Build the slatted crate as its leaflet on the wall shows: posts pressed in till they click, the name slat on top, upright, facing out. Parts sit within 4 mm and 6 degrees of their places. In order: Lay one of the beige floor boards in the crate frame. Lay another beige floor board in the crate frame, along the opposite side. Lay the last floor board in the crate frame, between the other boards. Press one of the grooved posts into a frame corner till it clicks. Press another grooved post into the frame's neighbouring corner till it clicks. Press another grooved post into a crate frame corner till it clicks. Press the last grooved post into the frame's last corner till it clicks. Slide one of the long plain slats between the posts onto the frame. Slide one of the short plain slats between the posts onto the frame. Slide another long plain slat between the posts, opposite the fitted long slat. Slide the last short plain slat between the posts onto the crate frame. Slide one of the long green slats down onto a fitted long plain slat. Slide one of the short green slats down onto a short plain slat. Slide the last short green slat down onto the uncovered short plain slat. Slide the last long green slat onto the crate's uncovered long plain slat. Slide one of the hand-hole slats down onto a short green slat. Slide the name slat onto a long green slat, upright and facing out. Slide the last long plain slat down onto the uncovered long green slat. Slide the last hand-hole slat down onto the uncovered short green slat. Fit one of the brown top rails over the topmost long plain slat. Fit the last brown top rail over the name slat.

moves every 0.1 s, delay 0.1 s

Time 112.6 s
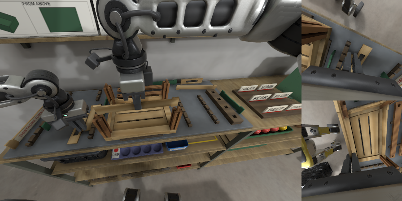C544 R489558303503600501487500599005e560503297 L429593303500600499404500471006e373529259

L498508498501512500500
L498508498500507500500
L499505499500503500500
L500501500500501500500
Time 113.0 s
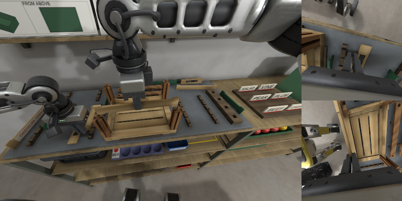C544 R489558303503600501487500599005e560503297 L428596302500600500401500486006e373530257

L500500500
hold
L500501500
L500505500
L500511501
L499513501500499500500
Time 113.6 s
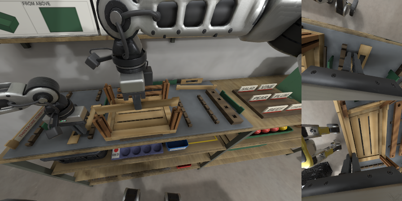C544 R489558303503600501487500599005e560503297 L428597302500600500401500487006e373530257

L499512501
L499507503e501498506
L500502507
L499500509
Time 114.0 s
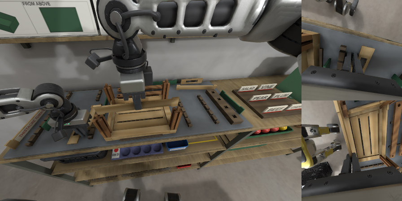C544 R489558303503600501487500599005e560503297 L428602303500600500401500486006e373531259

L499500510
L499500511
L499500510
L498500509
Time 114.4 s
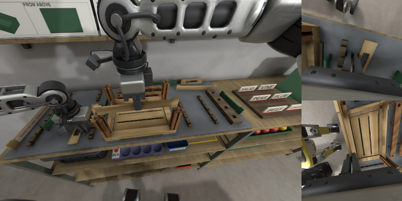C544 R489559303503600501487500599005e560504297 L428603307500600500401500486006e374530262

L499499508
L500492504
L500485501
L499481504
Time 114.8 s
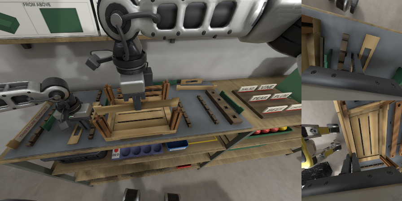C544 R489559303503600501487500599005e560503297 L427601310500600500401500486006e375530263

L498482513500500500509
L496489529
L494496544500500500540e513492527
L493500551500500500540e517493532
